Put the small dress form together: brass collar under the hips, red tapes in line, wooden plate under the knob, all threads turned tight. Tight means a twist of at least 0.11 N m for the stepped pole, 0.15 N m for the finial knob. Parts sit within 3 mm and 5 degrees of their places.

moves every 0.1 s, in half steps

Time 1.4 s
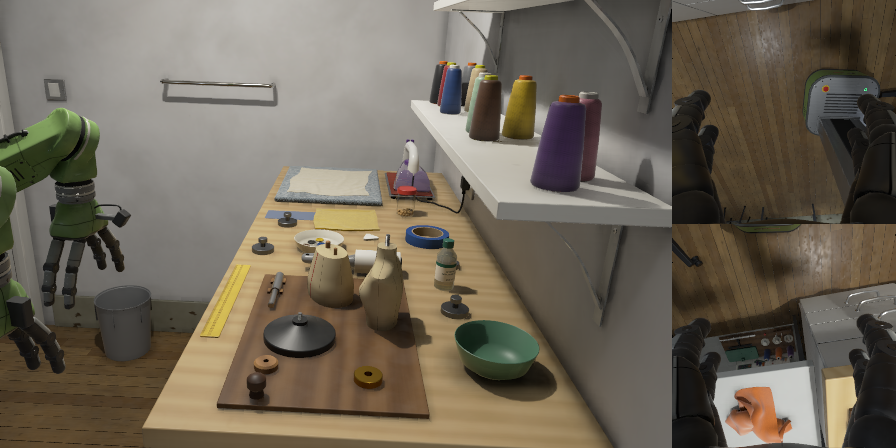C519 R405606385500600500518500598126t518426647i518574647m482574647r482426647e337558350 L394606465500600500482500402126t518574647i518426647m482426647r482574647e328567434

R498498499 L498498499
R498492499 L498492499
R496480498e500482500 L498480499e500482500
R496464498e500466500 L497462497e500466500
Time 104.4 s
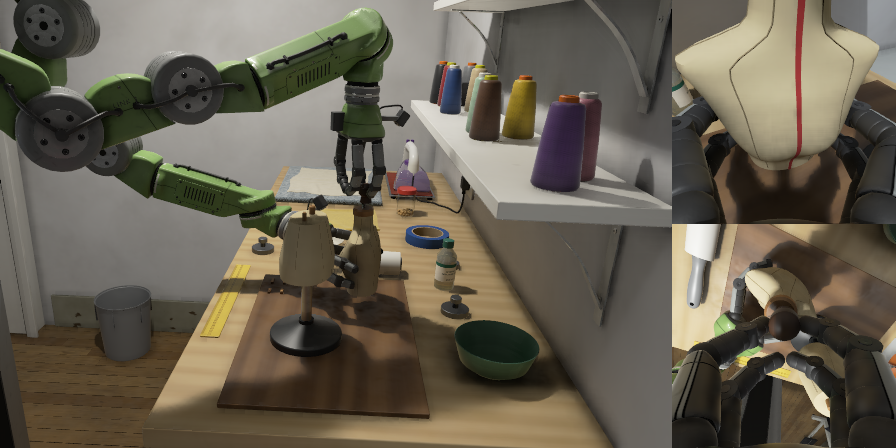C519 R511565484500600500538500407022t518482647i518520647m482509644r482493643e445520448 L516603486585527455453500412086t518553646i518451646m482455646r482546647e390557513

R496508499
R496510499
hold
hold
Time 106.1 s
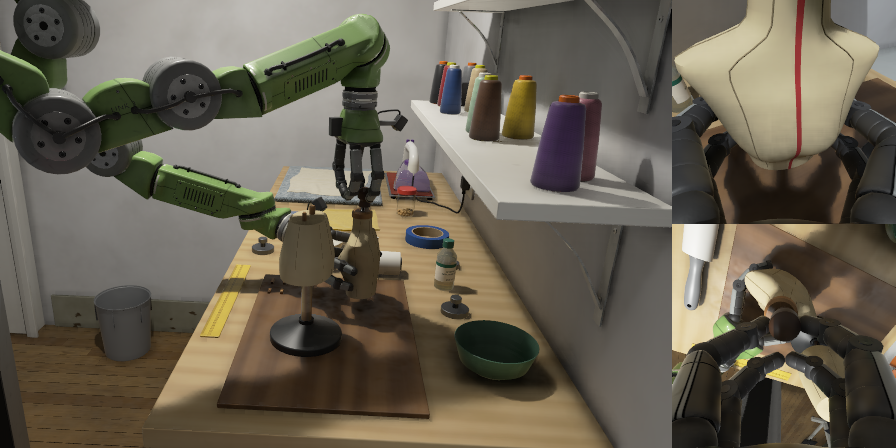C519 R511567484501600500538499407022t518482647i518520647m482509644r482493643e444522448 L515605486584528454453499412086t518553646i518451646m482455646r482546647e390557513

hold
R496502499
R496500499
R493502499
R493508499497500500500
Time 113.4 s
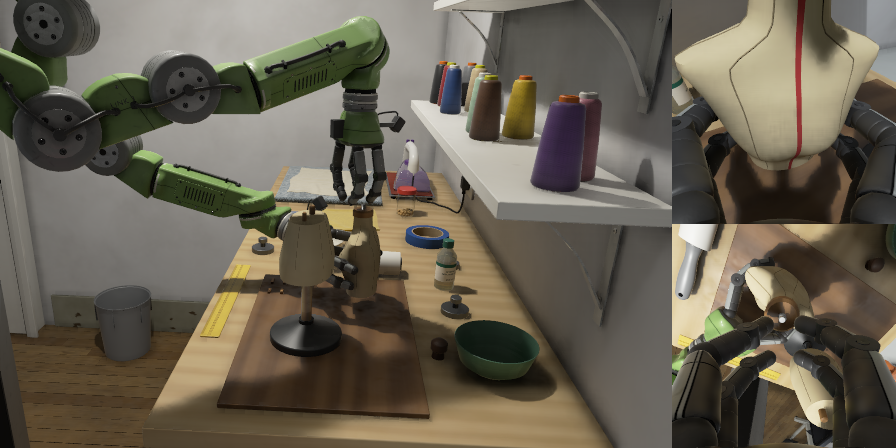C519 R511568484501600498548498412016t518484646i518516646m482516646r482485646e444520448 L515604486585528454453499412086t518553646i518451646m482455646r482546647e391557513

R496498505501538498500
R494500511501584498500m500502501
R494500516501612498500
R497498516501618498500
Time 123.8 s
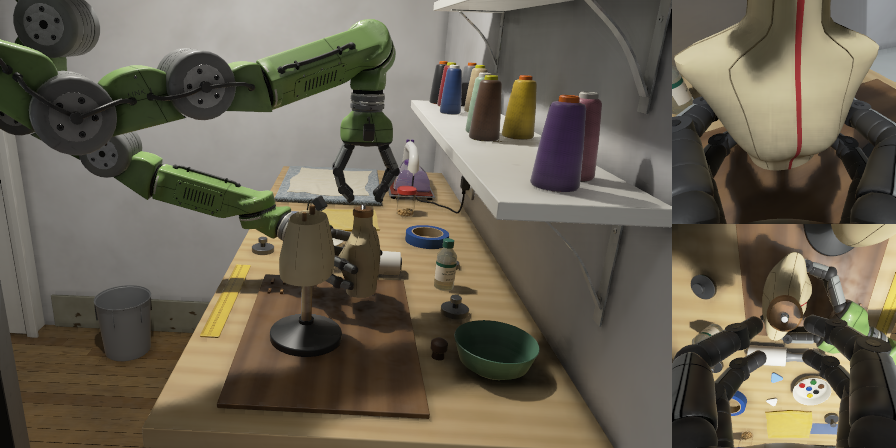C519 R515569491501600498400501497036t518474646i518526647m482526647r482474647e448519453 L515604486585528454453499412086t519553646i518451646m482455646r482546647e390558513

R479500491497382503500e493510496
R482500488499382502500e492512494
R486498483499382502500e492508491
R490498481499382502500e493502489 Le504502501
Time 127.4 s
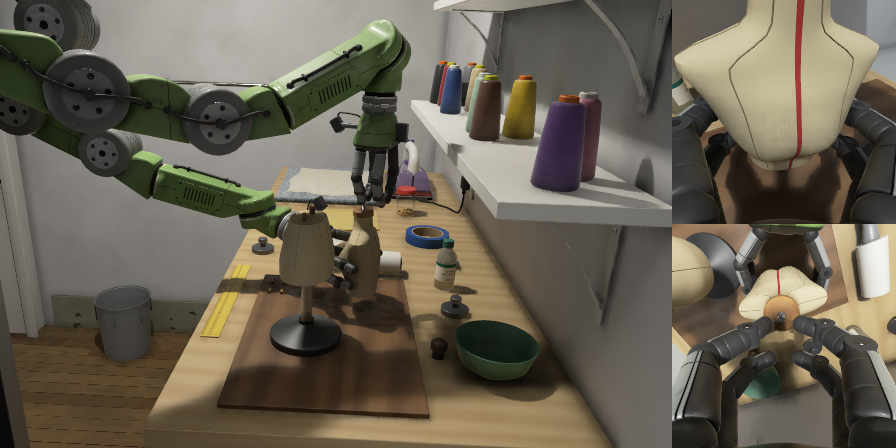C519 R519569484501600498550501586016t518484646i518516647m482515646r482484646e454532451 L515604486585528454453499412086t519553646i518451646m482455646r482546647e390557513

R483498483500620497500
R480498486500620497500
R476496491501616498500t500498500i500502499m500503500r500498500
R479498493501590498500t500493500i500508499m500508500r500492500
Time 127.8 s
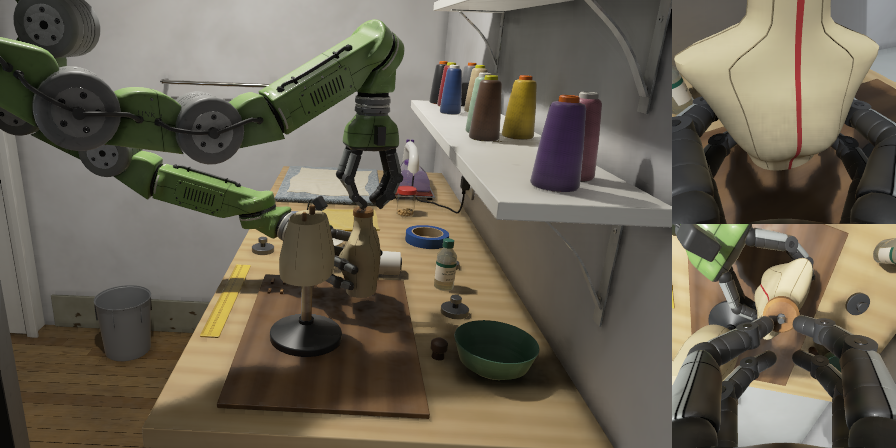C519 R516569482501600498599499517017t518483646i518516647m482516646r482484646e451534450 L515604486585528454453499412086t519553646i518451646m482455646r482546647e390557513

R487498497501554498500t500491500i500510500m500510500r500490500 Lt499461496i501554485m501553482r501449482
R494498498500520500500 Li501554485m501553482r501449482
R498498499500494500500 Li501554485m501552482r501449482
R504498498499452502500 Li501553485m501552482r501449482
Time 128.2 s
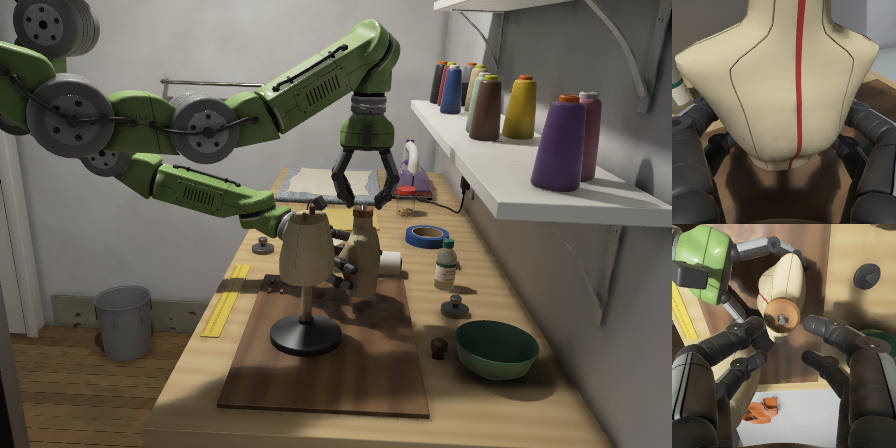C519 R515569482501600498600499496035t518475646i518525647m482525646r482475646e450534449 L515604486585528454453499412086t518553647i518451646m482455646r482546647e390557513

R510498500499410502500 Lt500461495i501553485m501552482r501449482
R512498505499386502500 Li501554485m501553482r501449482
R512500507499380502500 Li501554485m501553482r501449482
R510496510500380503500
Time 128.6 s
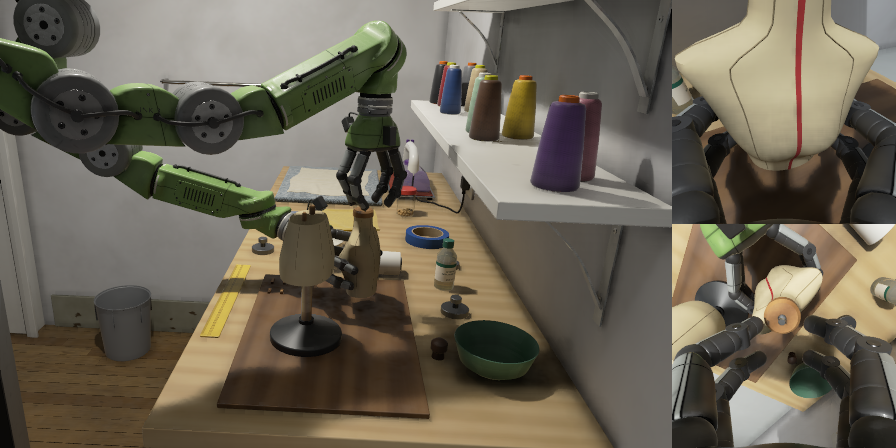C519 R518569483501600498583501556035t518474646i518526647m482526646r482474646e452530450 L515604486585528454453499412086t518553647i518451646m482455646r482546647e390557513

R507498514500380503500
R503498515500378500500
R499498517500380500500
R494498516499380502500
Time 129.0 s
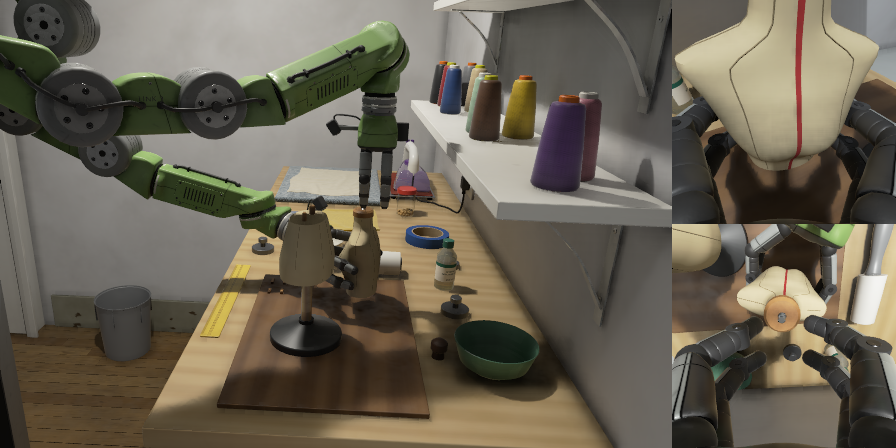C519 R520569486501600498509502600035t518474646i518526647m482526646r482474646e452525452 L515604486585528454453499412086t518553647i518451646m482455646r482546647e390557513

R490496515499380502500
R486498514499380502500
R483498512499380502500
R481500508499380502500
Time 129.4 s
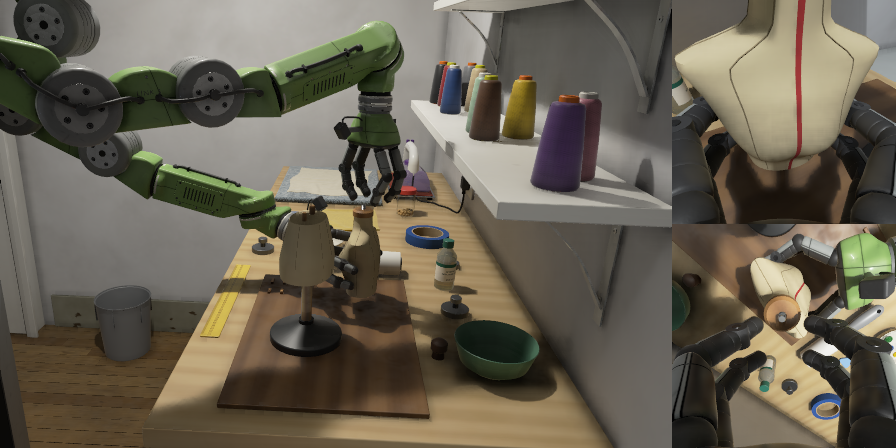C519 R518569490501600498422502563035t518474646i518526647m482526646r482474646e451521453 L515604486585528454453499412086t518553647i518451646m482455646r482546647e390557513

R481498505500378503500
R479498501500380503500
R478498495499380502500
R478500492499380502500e487502494
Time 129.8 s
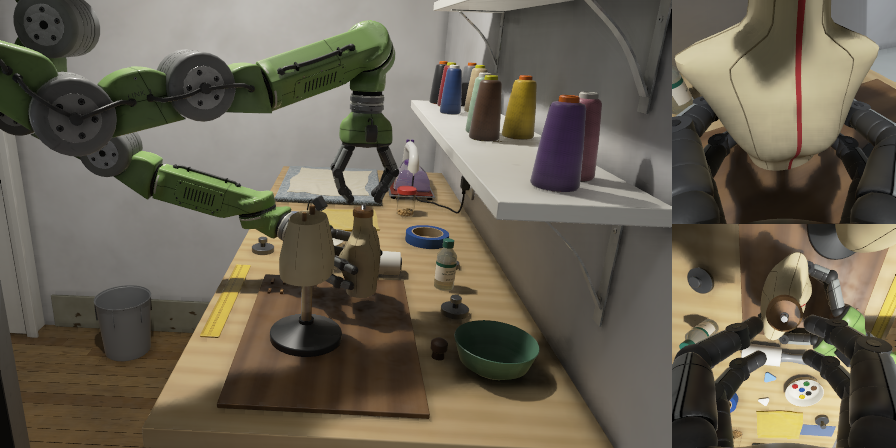C519 R514569491501600498402501479035t518474646i518526647m482526646r482474646e447519453 L515604486585528454453499412086t518553647i518451646m482455646r482546647e390557513

R480498489499380502500e489510494
R483498486499380502500e492510494
R486498483499380502500e490502490 Le504500501
R488498480499380502500e495504491
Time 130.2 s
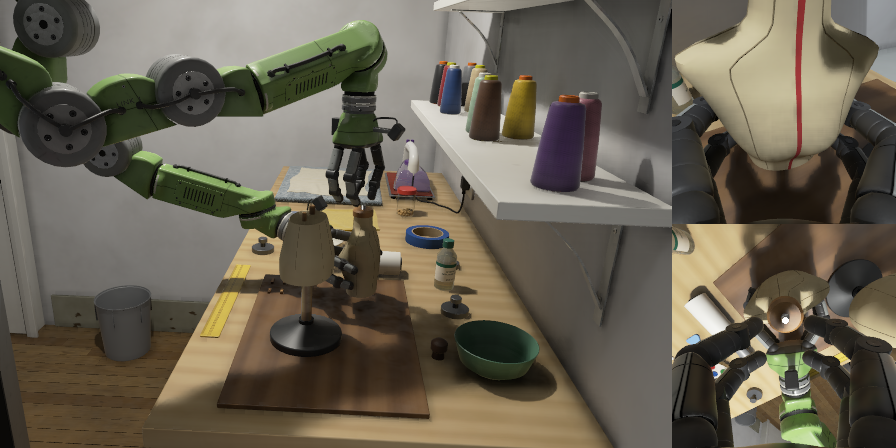C519 R511569489501600498444499417035t518474646i518526647m482526646r482474646e444521451 L515604486585528454453499412086t518553647i518451646m482455646r482546647e390557513

R492498478497378503500e499506492
R497500479497378503500e504504493
R501498480499382502500t500501500i500498500m500499500r500501500e503494490 Le503502500
R503498484499406502500t500507500i500493500m500493500r500507500e504490493 Le503504500
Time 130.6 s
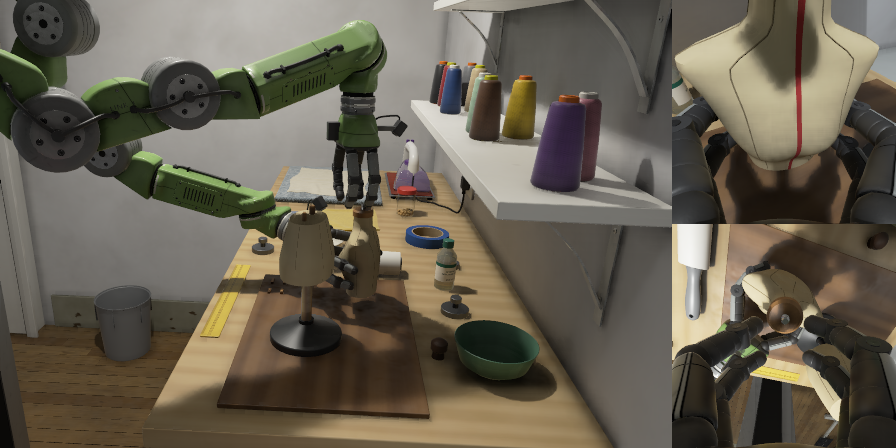C519 R511569485501600498538498407035t518475646i518526647m482526646r482474646e443522448 L515604486585528454453499412086t518553647i518451646m482455646r482546647e390558513

R502498488499438502500t500512500i500488500m500489500r500511500e507496498
R499498494500468500500t500506500i500494500m500494500r500506500e506498499
R498498496500488500500t500511496i500483494m500484494r500516494
Rt500502500i500497500m500498500r500502500
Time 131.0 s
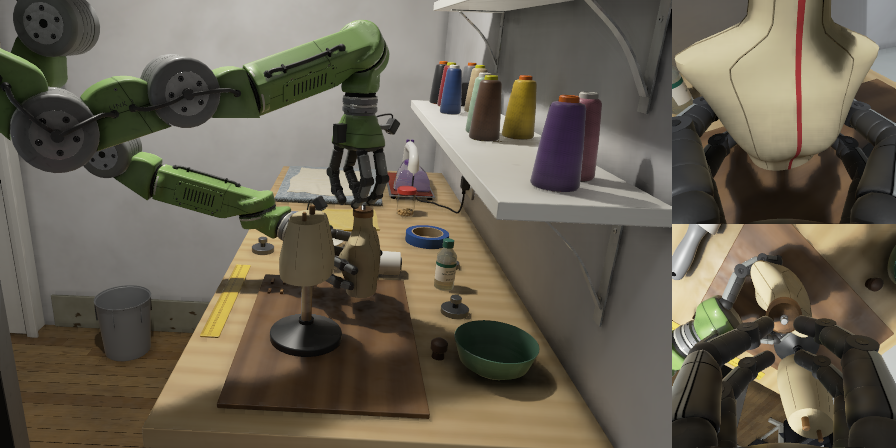C519 R511569483501600498564498423013t518485646i518514646m482515645r482485645e444521448 L515604486585528454453499412086t518553647i518451646m482455646r482546647e390558513

Rt500505499i500492498m500493498r500507498
R496498499500504500500t500496502i500505503m500505503r500495503
R493498505501538498500t500501500i500497500m500498500r500502500
R491500511501584498500t500510496i500486494m500486495r500514495
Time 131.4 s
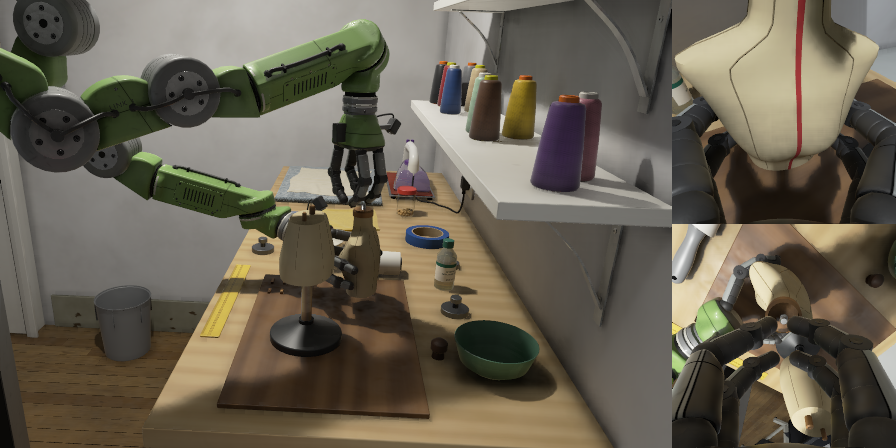C519 R511569484501600498555498417008t518487646i518511646m482513646r482487645e444521448 L515604486585528454453499412086t518553647i518451646m482455646r482546647e390558513

R491500514501610498500t500501500i500499500m500499500r500501500
R494498516501618498500t500496502i500507502m500505502r500495502
R499498517501618498500m500507503r500493503
R502498517503616497500
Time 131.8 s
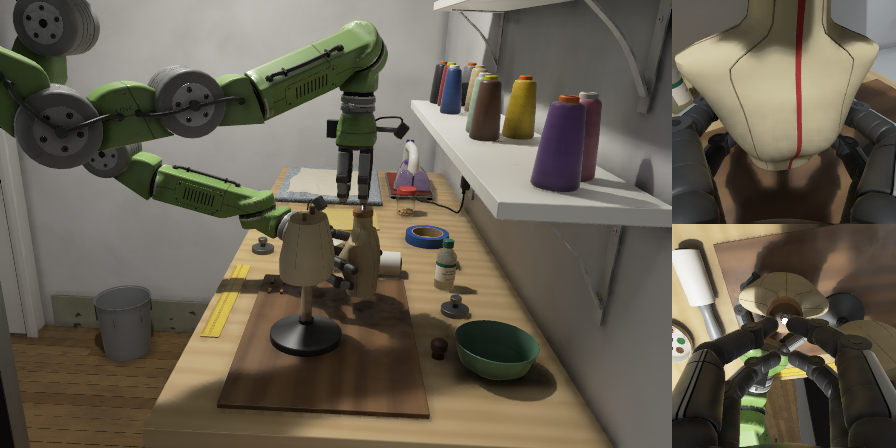C519 R510569487500600498486498401006t518488646i518510646m482511645r482489645e445525451 L515604486585528454453499412086t518553647i518451646m482455646r482546647e390558513

R504500514501616496500
R508500512500618497500
R511498509501618498500
R515496504503618497500
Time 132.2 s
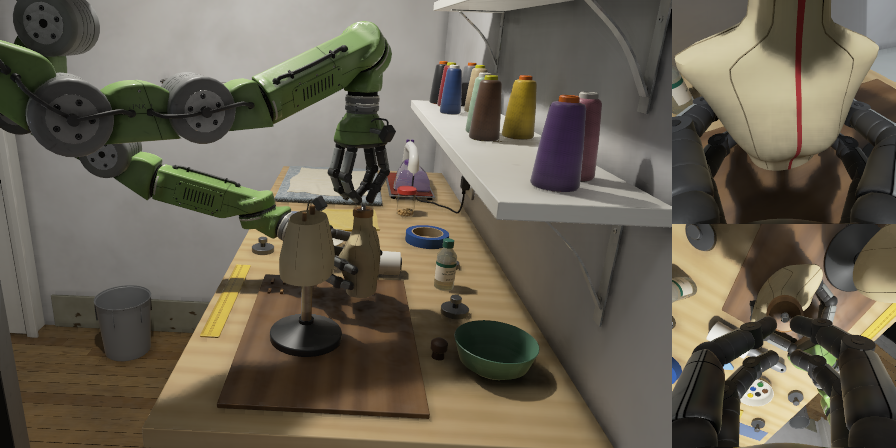C519 R513569490501600498411500455011t518487647i518513646m482513647r482487647e448528453 L515604486585528455453499412086t518553647i518451646m482455646r482546647e390558513

R516498500503616497500
R515498497503618497500
R514498493501618498500
R513496490501618498500
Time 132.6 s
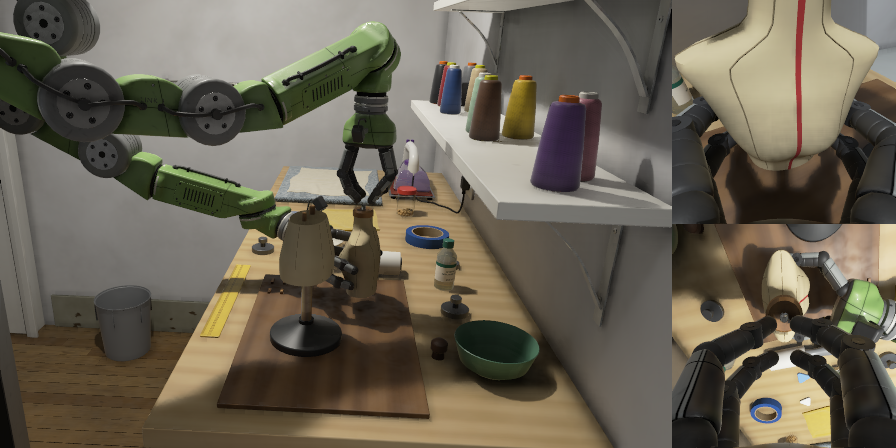C519 R517569490501600498407501538011t518487647i518513646m482513647r482487647e452528454 L515604486585528454453499412086t518553647i518451646m482455646r482546647e390558513

R510496488501616496500
R508498484501616496500
R504498480501616498500
R502498478501618498500
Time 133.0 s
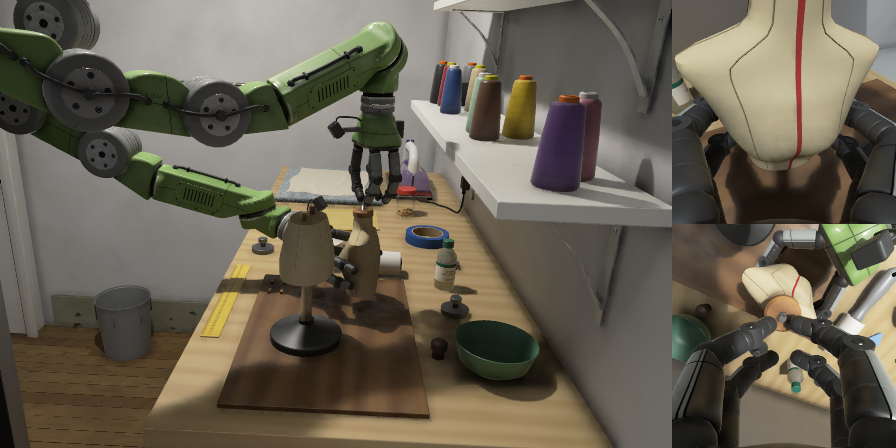C519 R519569488501600498467502594011t518487647i518513646m482513647r482487647e453529453 L515604486585528454453499412086t518553647i518451646m482455646r482546647e390558513

R497498479501618498500
R494498479503616497500
R490498481501608498500
R488498483501598498500
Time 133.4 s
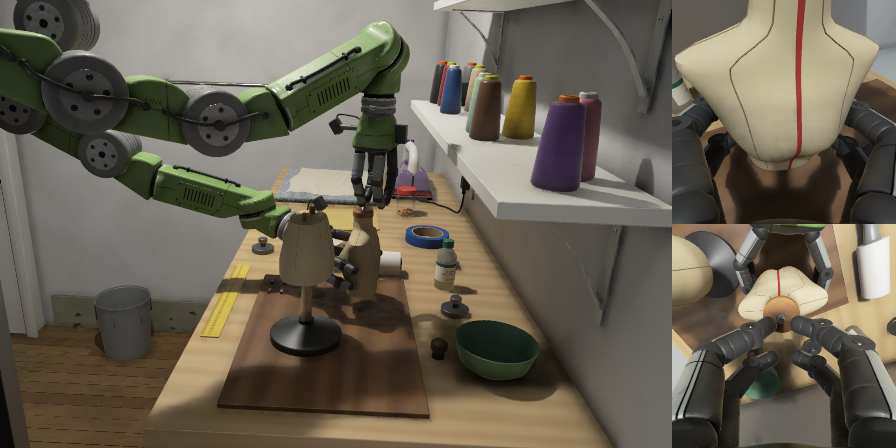C519 R519569484501600499548501588011t518487647i518513646m482513647r482487647e453532451 L515604486585528454453499412086t518553647i518451646m482455646r482546647e390558513

R487498487501588498500
R486498489501578498500
R486498491500566500500
R488498493500556500500
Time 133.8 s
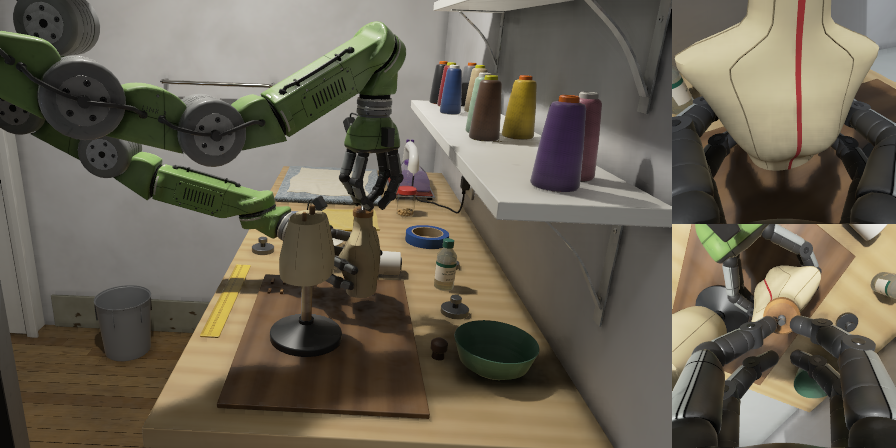C519 R517570482501600499588500547011t518487647i518513646m482513647r482487647e452535450 L515604486585528454453499412086t518553647i518451646m482455646r482546647e390558513

R491496495500538500500
hold
hold
hold
hold
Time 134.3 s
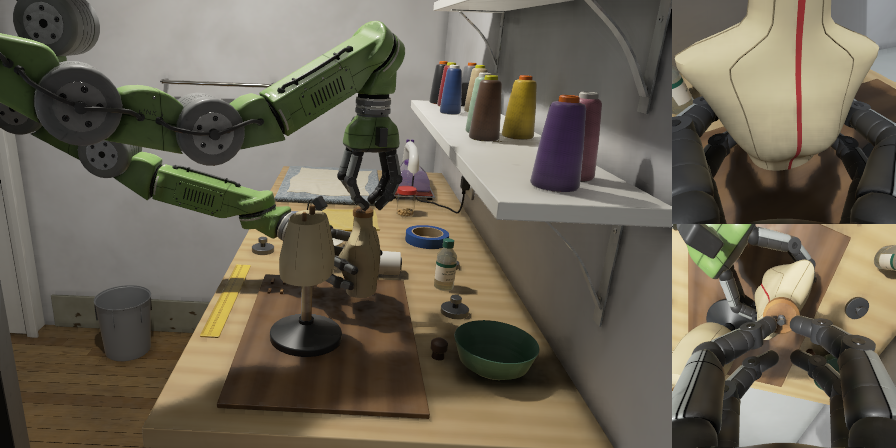C519 R517569482501600498595500532011t518487647i518513646m482513647r482487647e452535450 L515604486585528454453499412086t518553647i518451646m482455646r482546647e390558513

hold
R494496495
hold
hold
hold
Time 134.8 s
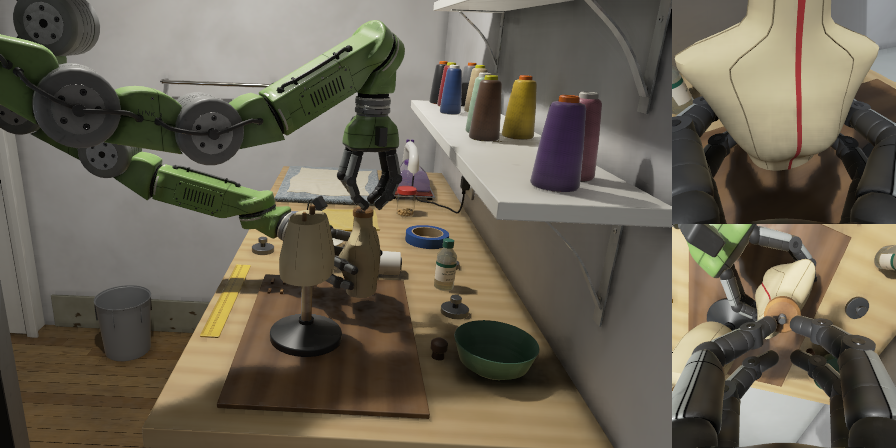C519 R516569482501600498595500532011t518487647i518513646m482513647r482487647e452535450 L515604486585528454453499412086t518553647i518451646m482455646r482546647e390558513

R495482496
R499468492498498499500
R512482476497482495500
R526510459495464493500t500497500i500503500m500503500r500497500
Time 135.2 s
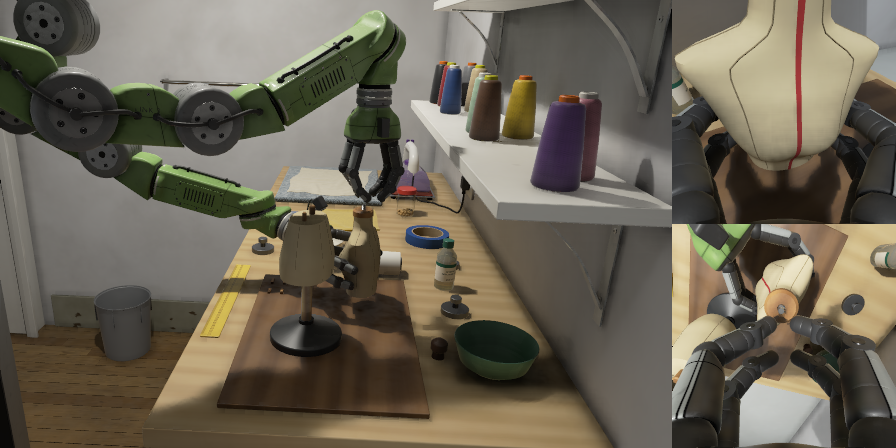C519 R518566480502600497593499536011t518487647i518513646m482513647r482487647e452531449 L515604486585528454453499412086t518553647i518451646m482455646r482546647e390558513

R539542444492448491500t500495500i500505500m500505500r500495500
R545564436490438490500t500498500i500502500m500502500r500498500
R541584435489432491500t500495500i500505500m500505500r500495500
R538592435489432491500t500498500i500503500m500503500r500497500
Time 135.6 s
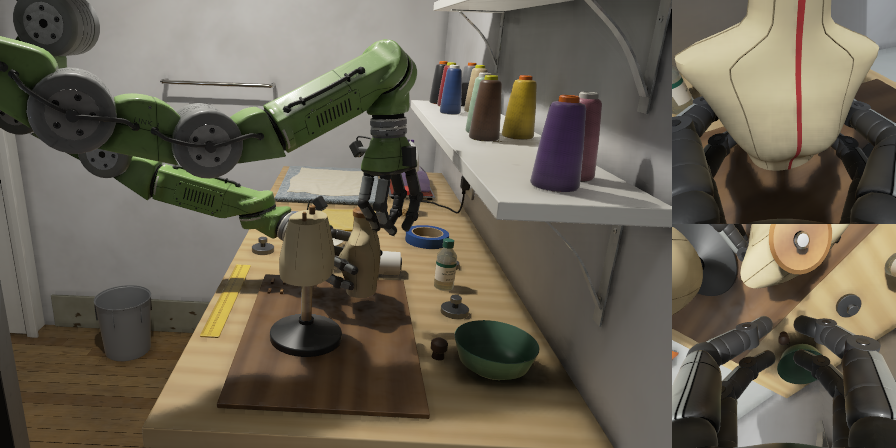C519 R527578467510599494569498572019t518482647i518517646m482517647r482483647e452539443 L515604486585528454453499412086t518553647i518451646m482455646r482546647e390558513

R535594438490432490500t500494500i500506500m500506500r500494500
R534596437492432488500t500498500i500503500m500502500r500497500
R535596436492432491500t500493500i500507500m500507500r500493500
R534594437495434493500i500506500m500506500r500494500
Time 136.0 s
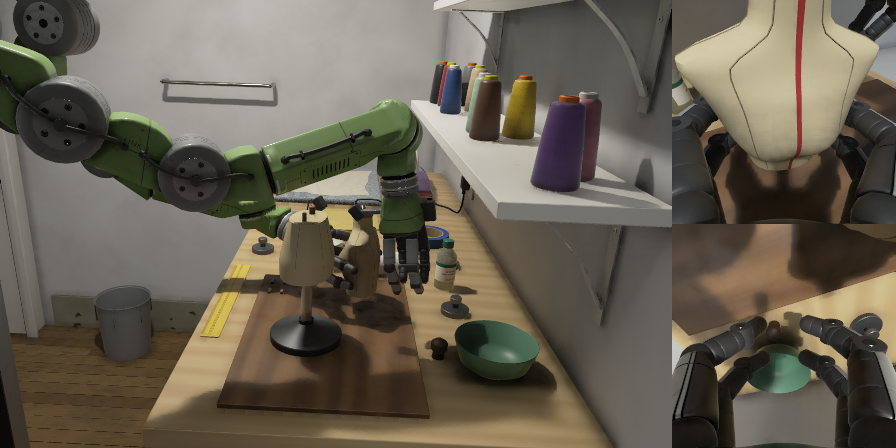C519 R535599454519598494527501596030t518477647i518523646m482522647r482477647e450548435 L515604486585528454453499412086t518553647i518451646m482455646r482546647e390558513

R529572449500448497500
R520550460503462500500t500498500
R511522478503480500500
R501506493501492498500
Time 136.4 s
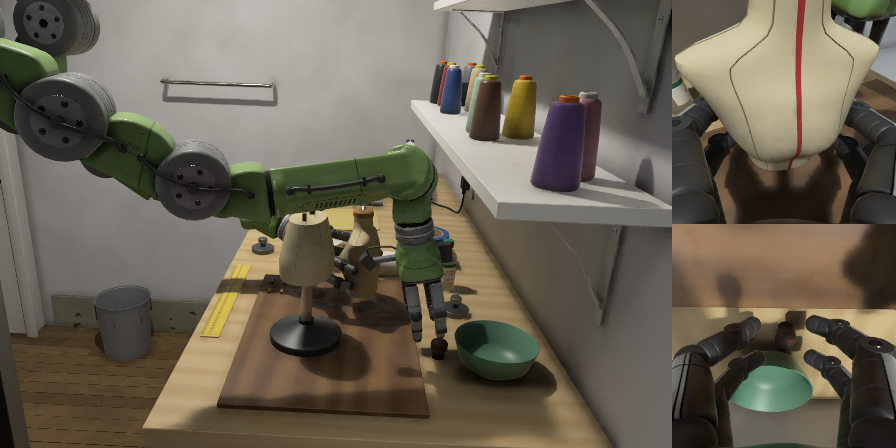C519 R541611446519598500498500600039t518472647i518527646m482527647r482473647e452548430 L515604485585528454453499412086t518553647i518451646m482455646r482546647e390558513

hold
hold
hold
hold
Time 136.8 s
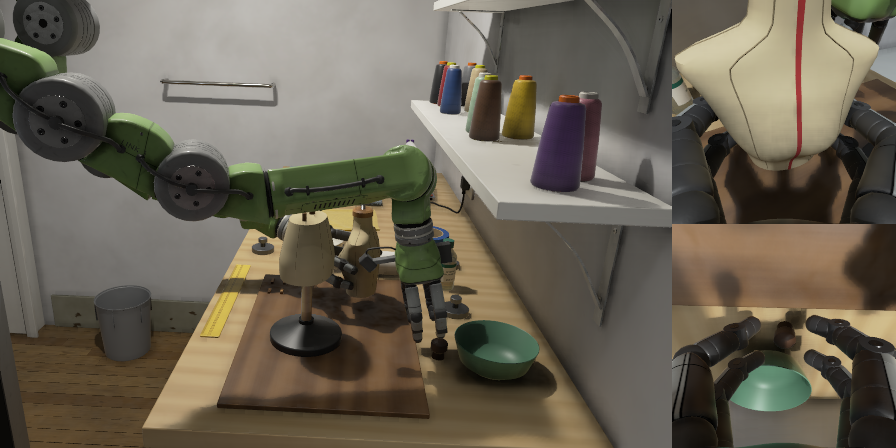C519 R541610446520598501497500600039t518472647i518528646m482527647r482473647e452549430 L515604485585528454453499412086t518553647i518451646m482455646r482546647e390558513

R500500500
hold
hold
hold
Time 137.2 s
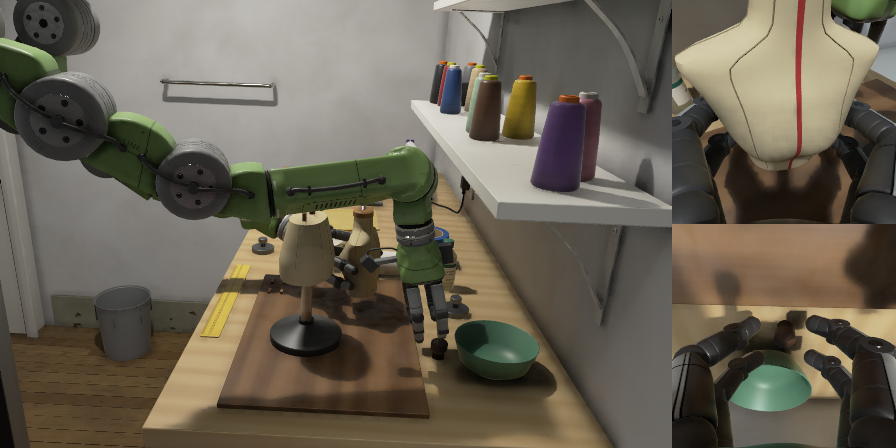C519 R541611446520598501497500600039t518472647i518528646m482527647r482473647e452548430 L515604485585528454453499412086t518553647i518451646m482455646r482546647e390558513

R499516502
R502536501
R503544500
R506540499500500500500
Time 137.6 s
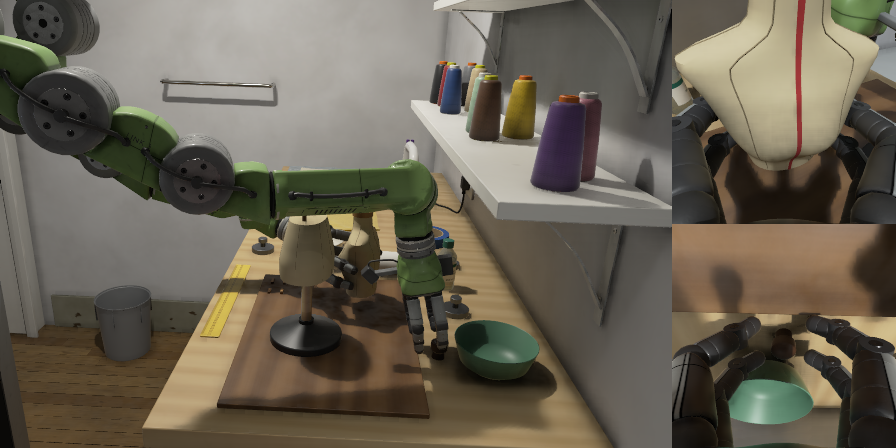C519 R542617447520598500497500600039t518472647i518528646m482527647r482473647e454546430 L515604485585528455453499412086t518553647i518451646m482455646r482546647e390558513

R503524500
hold
Rt500506500i500495501m500494500r500506500
Rt500512500i500490501m500489500r500511500
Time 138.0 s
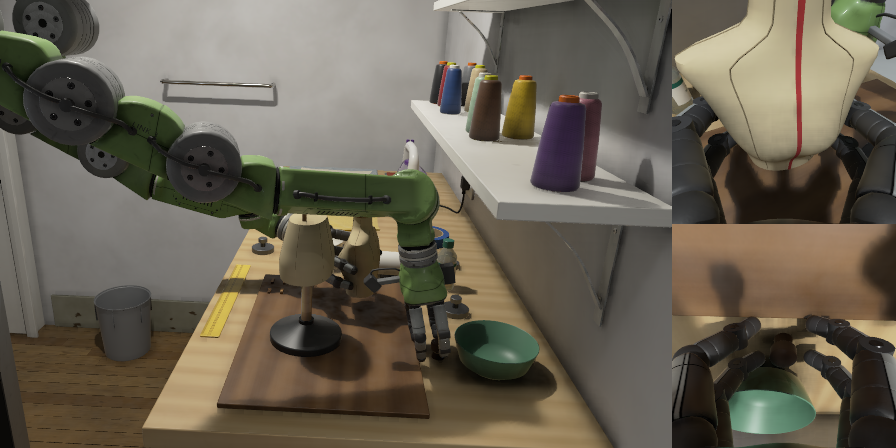C519 R543620447520598500497500600039t519472647i518527646m482527647r482473647e456542430 L515604485585528454453499412086t518553647i518451646m482455646r482546647e390558513

Rt500513500i500489500m500488500r500512500
Rt500506498i500490497m500491497r500509497
Rt500516492i500471487m500474487r500527487
Rt500525486i500460477m500460476r500540476
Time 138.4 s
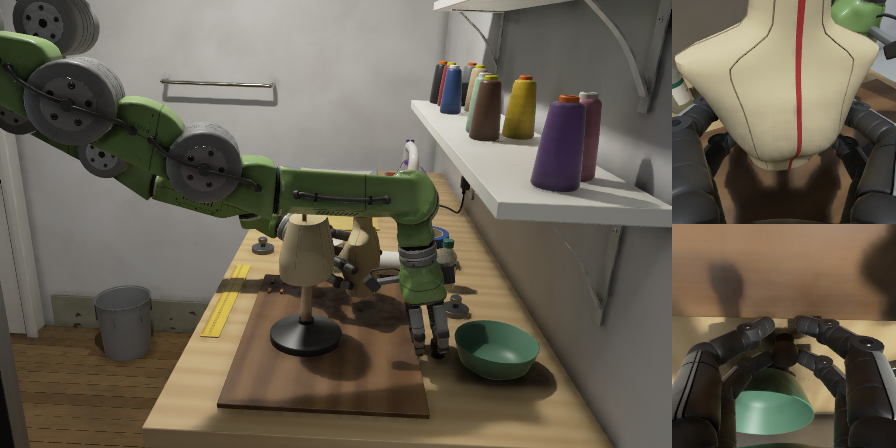C519 R543620447520598501497500600017t519485646i518518645m482519647r482481646e456543430 L515604486585528454453499412086t518553647i518451646m482455646r482546647e390558513

Rt500523487i500467480m500458474r500541474
Rt500515491i500479488m500459476r500540476
Rt500514492i500482490m500461478r500538478
Rt500513493i500483491m500463480r500536480
Rt500512493i500484491m500464480r500535481
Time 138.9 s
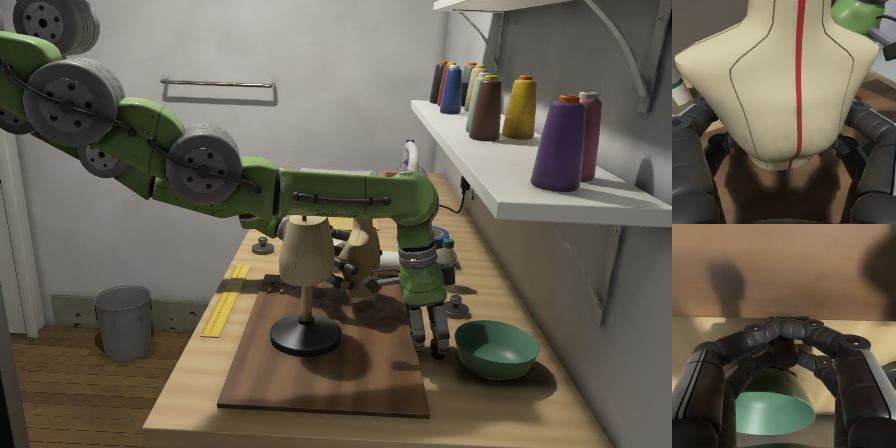C519 R543620447520598501497500600000t519493642i518503640m482519646r482483645e456543430 L515604485585528454453499412086t518553647i518451646m482455646r482546647e390558513

Rt500511494i500485492m500465482r500534482
Rt500505497i500492497m500472488r500527488
Rt500499500i500501501m500481493r500518493
Rt500492503i500511505m500491498r500508498
Rt500489503i500516505m500496499r500503499
Rt500495501i500507502m500490497r500509497
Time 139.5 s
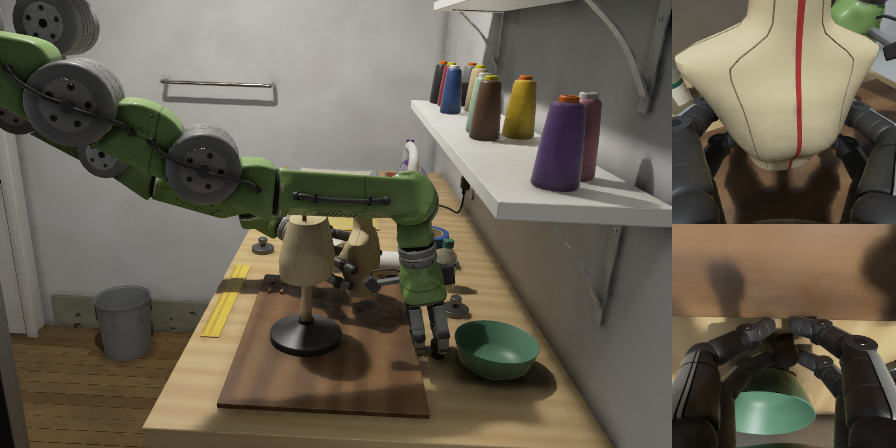C519 R543620447520598501497500600015t519484645i518514644m482520646r482481646e456543430 L515604485585528454453499412086t518553647i518451646m482455646r482546647e390558513

Rt500510495i500486493m500475489r500524489
Rt500524488i500468481m500460477r500539478
Rt500524486i500467478m500455471r500544472
Rt500515492i500480487m500459475r500540476
